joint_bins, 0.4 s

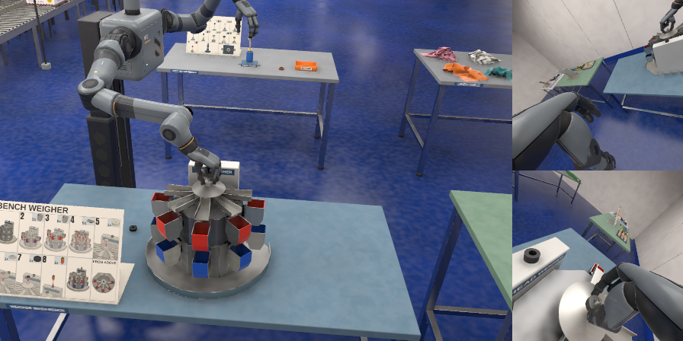R joints 6 73 -3 80 84 -54 -19, 548 -595 1036, 0 0 -100, 99 15 0, 10, tips 16 28 123, 25 64 125, 6 45 64, -14 43 56. L joints 22 72 16 131 90 -94 17, 470 280 1313, 1 1 -100, -86 51 0, 69, tips 17 -4 124, 27 -89 125, 6 -89 125, -13 -40 67. Torso joints 791. Base. Camera 924 -1870 1865, -15 85 -51, 98 20 5

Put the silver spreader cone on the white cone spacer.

129 129 129 128 129 126 128 33 126 115 131 129 141 132 128 128 128 128 128 128 128 128 128 128 128 128 128 184 128 128 128 128 128 128 128 128 128 128 128 128 128 128 128 128
